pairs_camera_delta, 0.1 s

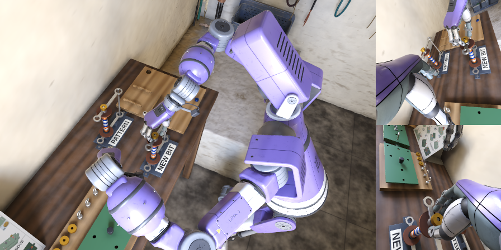R -116 36 1169, -13 59 79, -88 30 -37, 31, tips 15 24 125, 24 70 126, 6 70 126, -10 40 66. L -223 147 983, -13 61 78, 14 79 -59, 96, tips 15 12 123, 21 -106 124, 4 -106 125, -13 -107 122. Base. Camera 1156, 13 -61 -78

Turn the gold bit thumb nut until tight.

R: position x=-1 y=+0 z=+0 rotation rx=+2.2 ry=-12.6 rz=-16.6 thumb thumb_x=+0 thumb_y=-1 thumb_z=+0 index index_x=+0 index_y=+1 index_z=+0 middle middle_x=+0 middle_y=+0 middle_z=+0 ring ring_x=+0 ring_y=+0 ring_z=-1 | L: position x=+0 y=+0 z=+0 | base forward=+0 left=+0 turn_left=+0.0
